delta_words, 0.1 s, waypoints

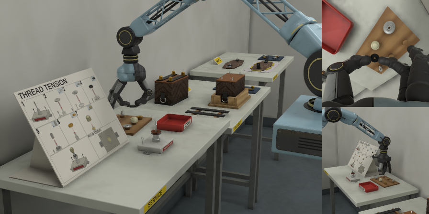R -113 495 1819, 2 100 0, -96 2 -27, 18, tips 0 -23 158, 30 95 176, 0 18 160, -30 95 177. Camera 578, 0 27 96, 100 0 0

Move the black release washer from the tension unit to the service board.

R left 39 down 24 away 12 tipaway 1 tipleft 1 close 14t500506497i500501500m500489495r500500500
